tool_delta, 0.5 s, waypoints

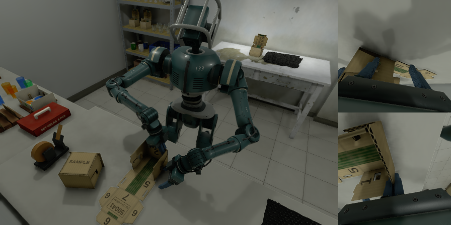R -20 710 596, 30 93 -19, 50 1 86, 3. L -21 745 487, -60 79 12, -18 1 -98, 81. Base. Camera 782, 0 62 79, 100 0 0

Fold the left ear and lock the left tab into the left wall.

R498502502498498499497 L499500500485496482499 B500500500
